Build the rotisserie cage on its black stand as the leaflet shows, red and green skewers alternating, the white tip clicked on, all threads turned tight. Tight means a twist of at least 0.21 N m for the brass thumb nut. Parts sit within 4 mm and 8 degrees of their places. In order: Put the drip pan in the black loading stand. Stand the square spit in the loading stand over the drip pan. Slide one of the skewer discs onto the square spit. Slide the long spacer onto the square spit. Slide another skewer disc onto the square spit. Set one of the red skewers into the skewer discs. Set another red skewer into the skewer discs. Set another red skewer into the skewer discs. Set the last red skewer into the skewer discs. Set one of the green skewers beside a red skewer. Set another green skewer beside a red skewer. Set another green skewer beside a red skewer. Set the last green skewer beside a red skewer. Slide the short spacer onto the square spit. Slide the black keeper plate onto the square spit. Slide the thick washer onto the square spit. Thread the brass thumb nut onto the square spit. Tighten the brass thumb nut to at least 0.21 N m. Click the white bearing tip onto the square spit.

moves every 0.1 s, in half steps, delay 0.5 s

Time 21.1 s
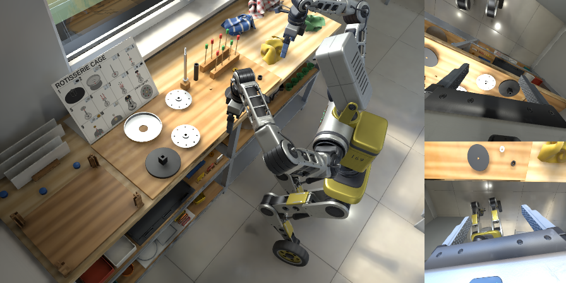C555 R592733539500600500543500590110e657700561 L538751453500600500457500410110e564710387

hold
R500496500 L500496500
R500484500e500484500 L500484500e500484500
R500470500e500468500 L500470500e500468500
R500456500e500458500 L500458500e500458500
R500448500e498456498 L500448500e500456502
R500450500e498456498 L500448500e500456502
R500458500e500458500 L500456500e500458500
R500460500e500458500 L500460500e500458500
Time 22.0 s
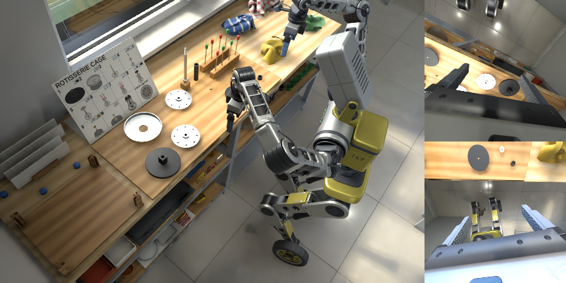C555 R592730540500600500543500590110e657699561 L538749453500600500457500410110e564709388

R500458500e500458500 L500458500e500458500
R500458500e500458500 L500458500e500458500
R500460500e500458500 L500460500e500458500
R500462500e500458500 L500462500e500458500
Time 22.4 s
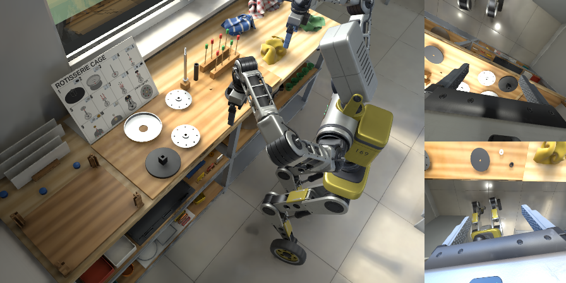C555 R592719540500600500543500590110e657688561 L538737453500600500457500410110e564697388

R500468500e502460502 L500468500e500460498
R500480500e503472504 L500480500e498472498
hold
hold
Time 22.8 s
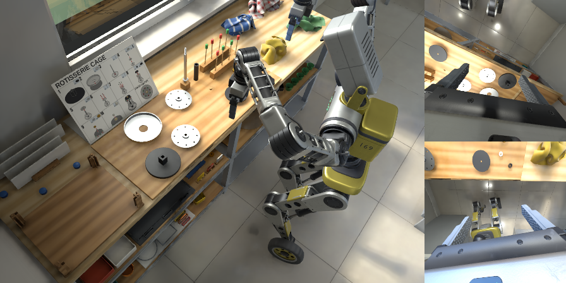C555 R592711540500600500543500590110e657681561 L538729453500600500457500410110e564690388

hold
hold
hold
B500500504
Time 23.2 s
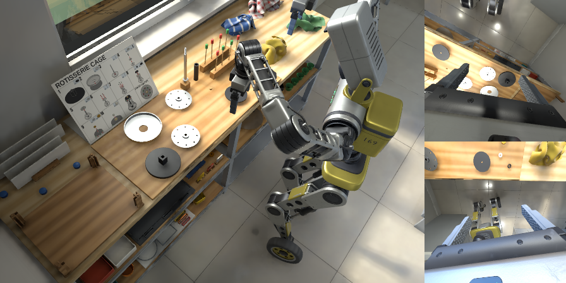C555 R592705539500600500543500590110e657672561 L538723453500600500457500410110e564682387

B500500513
B500500524
L500500498 B500500533
B500500542
R500500498 L500500498 B500500551
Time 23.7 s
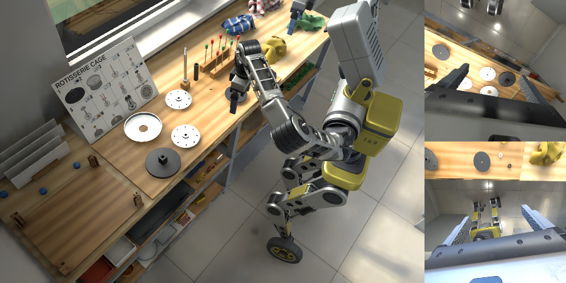C555 R592705539500600500543500590110e657672561 L538723453500600500458500409110e564682387

B500500559
B500500565
B500500570
L502500500 B500500574
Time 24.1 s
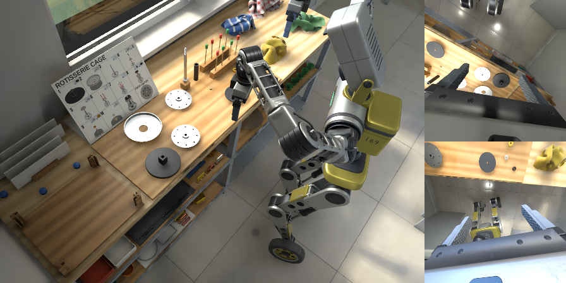C555 R586705535500600500536500593110e651672561 L538723444500600500465500406110e569682382

B500500578
B500500580
R500500498 B500500580
B500500578
